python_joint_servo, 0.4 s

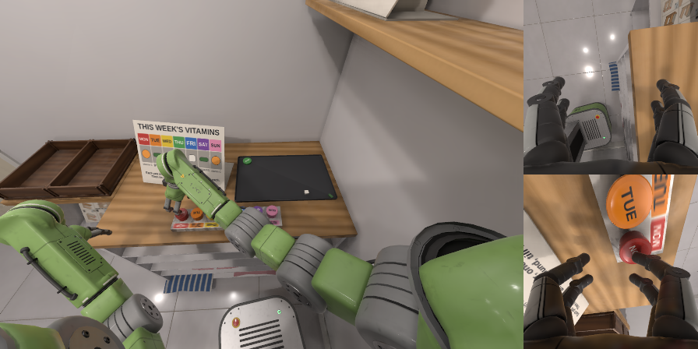R joints -40 43 15 49 150 113 28, 550 244 73, 11 26 -96, -92 40 1, 59, tips 18 -37 147, 18 38 145, -18 37 146, -18 -37 146. L joints 40 -22 75 71 116 141 -116, 383 503 108, 8 27 -96, 96 -29 0, 126, tips 18 74 147, 18 -74 147, -18 -74 147, -18 74 147. Torso joints 714. Base. Camera 108 -13 697, 64 -12 -76, -19 -98 0
right.servo_j([-0.704, 0.758, 0.261, 0.849, 2.626, 1.969, 0.492])
right.gripper.move(0.059)
right.move_thumb(0.018, -0.037, 0.147)
right.move_index(0.018, 0.038, 0.145)
right.move_middle(-0.018, 0.037, 0.146)
right.move_ring(-0.018, -0.037, 0.146)
left.servo_j([0.701, -0.379, 1.304, 1.234, 2.019, 2.469, -2.025])
left.gripper.move(0.126)
left.move_thumb(0.018, 0.074, 0.147)
left.move_index(0.018, -0.074, 0.147)
left.move_middle(-0.018, -0.074, 0.147)
left.move_ring(-0.018, 0.074, 0.147)
torso.move(0.714)
base.move(0.000, 0.000, 0.000)

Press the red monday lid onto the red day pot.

right.servo_j([-0.704, 0.771, 0.206, 0.818, 2.667, 1.872, 0.533])
right.gripper.move(0.058)
right.move_index(0.018, 0.037, 0.146)
left.servo_j([0.698, -0.361, 1.295, 1.219, 2.020, 2.466, -2.021])
torso.move(0.713)
